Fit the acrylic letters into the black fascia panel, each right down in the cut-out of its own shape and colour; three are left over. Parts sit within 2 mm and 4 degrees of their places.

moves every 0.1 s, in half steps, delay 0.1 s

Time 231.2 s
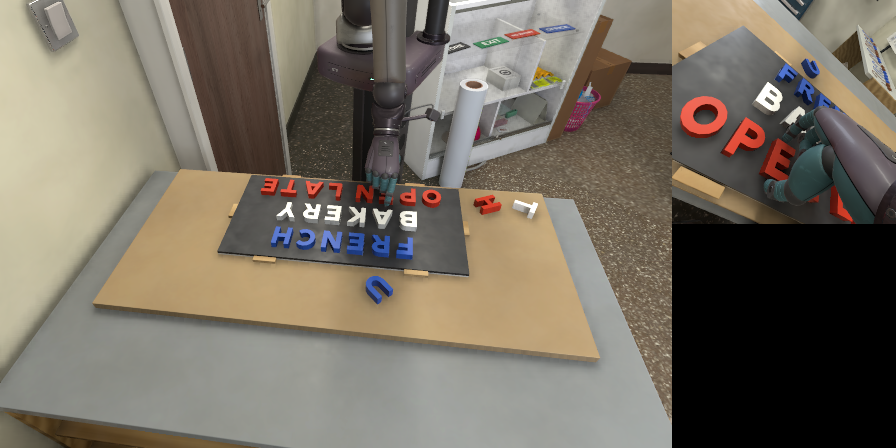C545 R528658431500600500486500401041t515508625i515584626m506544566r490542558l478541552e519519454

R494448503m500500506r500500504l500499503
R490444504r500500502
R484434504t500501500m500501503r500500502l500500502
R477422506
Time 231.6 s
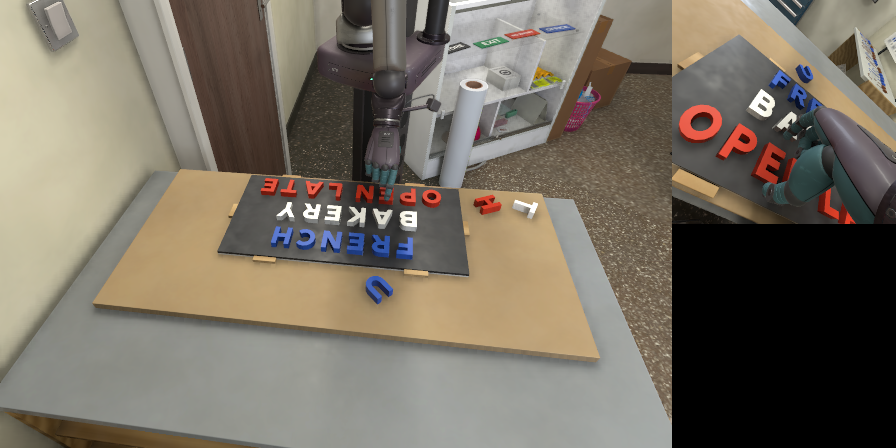C545 R528652431500600500486500401042t515507625i515586626m506543573r490541562l478540556e519513460

R475412506m500500501r500500502
R473408507r500500502l501500502
R476414507i500499500
R477422506r500499501
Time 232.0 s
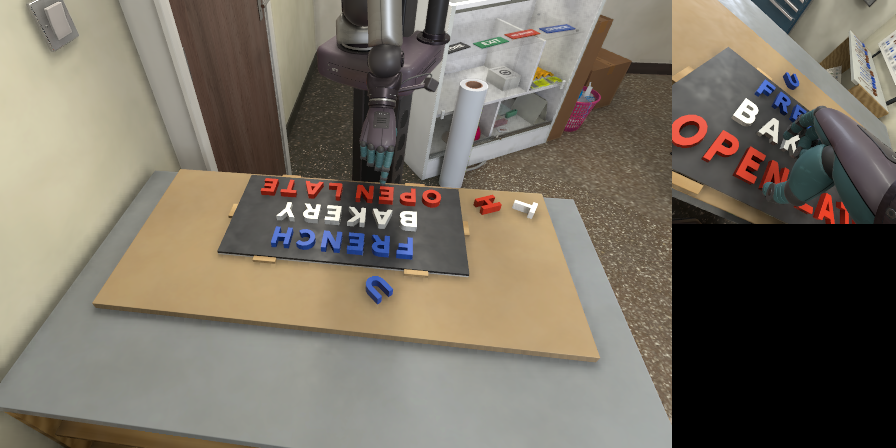C545 R524639432500600500486500401042t515508625i515586626m506544574r490541565l478540558e517501475

R483440506
R487456504
R493472504
hold
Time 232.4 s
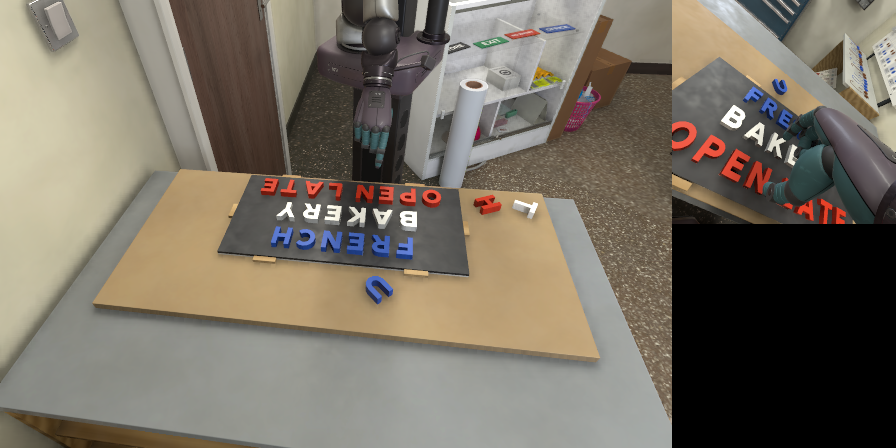C545 R521628432500600500486500401041t515508625i515585626m506543574r490540566l479540559e517494492

R497494503
hold
hold
hold
hold
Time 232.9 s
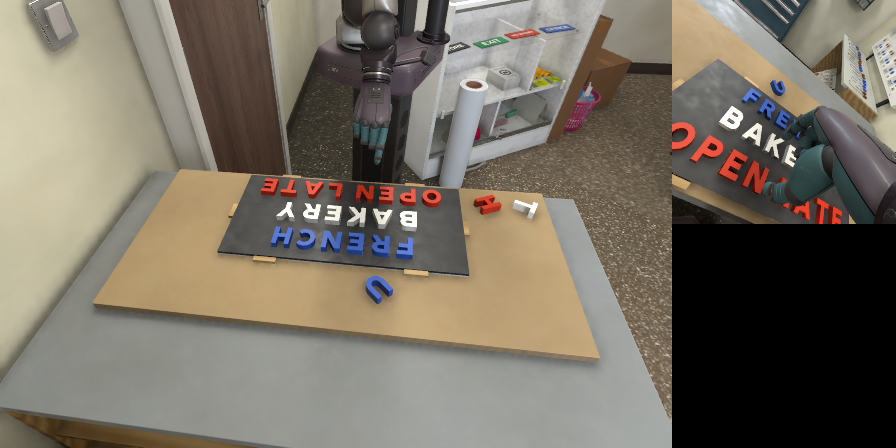C545 R521627432500600500486500401041t515508625i515585626m506543574r490540566l479540559e517494493

R497500500
hold
hold
hold
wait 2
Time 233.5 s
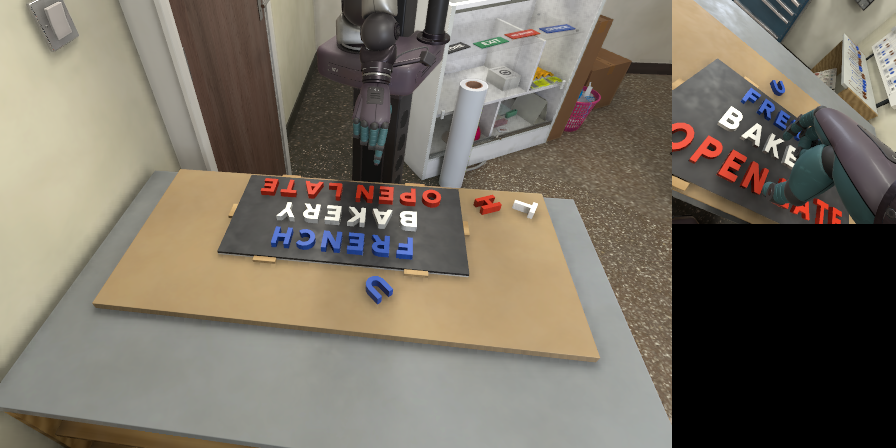C545 R521627432500600500486500401041t515508625i515585626m506543574r490540566l479540559e517494492

hold
hold
hold
hold
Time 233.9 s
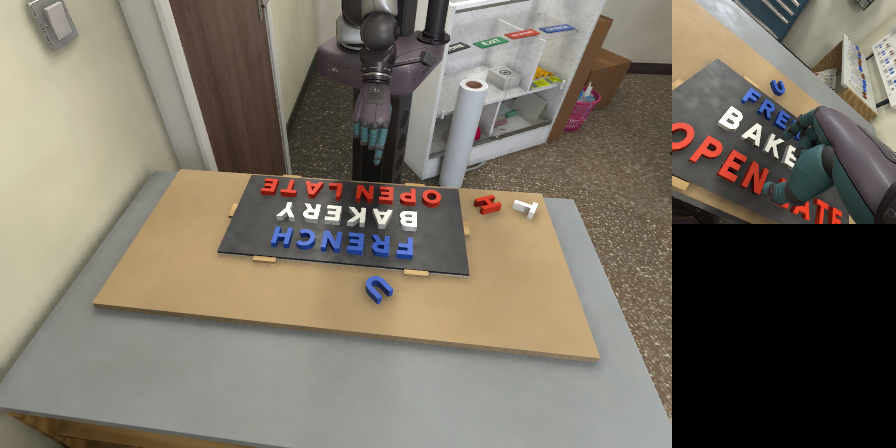C545 R521627432500600500486500401041t515508625i515585626m506543574r490540566l479540559e517494492

hold
hold
hold
hold
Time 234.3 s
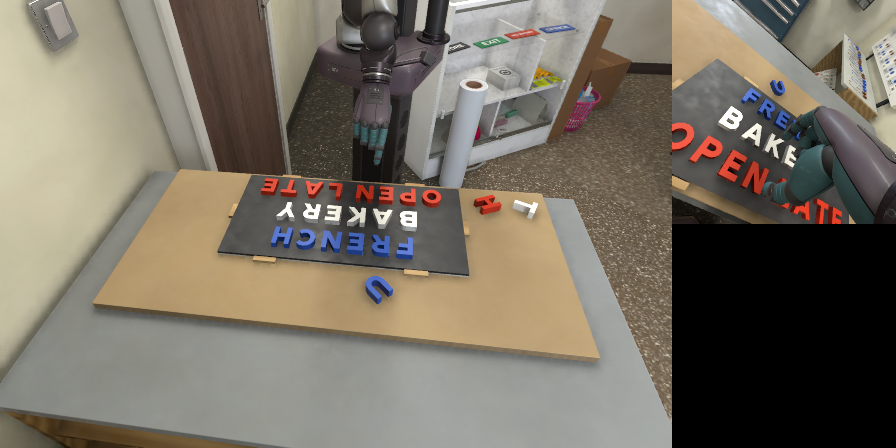C545 R521627432500600500486500401041t515508625i515585626m506543574r490540566l479540559e517494492

done
